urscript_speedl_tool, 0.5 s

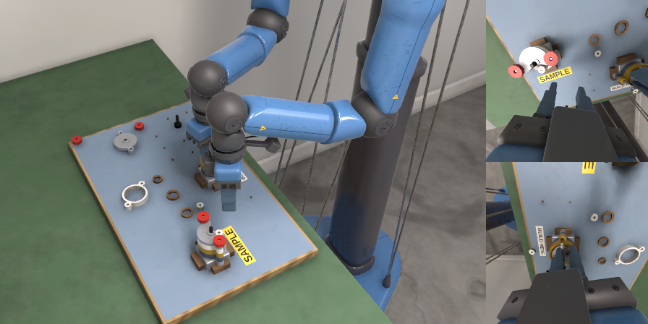R -72 902 943, 0 100 0, -75 0 -66, 14. L -28 869 794, 0 100 0, 0 0 100, 39. Base. Camera 1004, 0 70 72, 100 0 0

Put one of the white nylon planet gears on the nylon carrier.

speedl(in_tool([0.001, 0.000, -0.021, 0.00, 0.00, 0.00]), a=5) # right
rq_move(177) # right
speedl(in_tool([0.000, 0.000, 0.000, 0.00, 0.00, 0.00]), a=5) # left
rq_move(149) # left
set_base([0.000, 0.000, 0.000])
